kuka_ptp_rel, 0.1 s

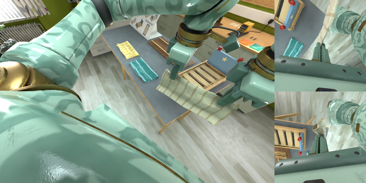R joints 103 27 -81 115 -119 123 138, 359 -77 291, 0 -1 -100, -100 2 0, 2. L joints 100 28 -77 115 147 -127 44, 365 85 293, -1 0 -100, -100 0 1, 2. Torso joints 419. Base. Head 37 56. Camera 97 44 544, 44 34 -83, 60 -80 0

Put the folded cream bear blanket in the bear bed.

R: PTP_REL {A1 0.00, A2 -0.01, A3 -0.02, A4 -0.06, A5 0.00, A6 -0.01, A7 -0.05}
R: GRIP(3.6)
L: PTP_REL {A1 -0.03, A2 0.00, A3 0.00, A4 -0.06, A5 -0.01, A6 -0.02, A7 -0.04}
L: GRIP(3.6)
SET_base({forward 1.4, left -18.7, turn_left 3.51})
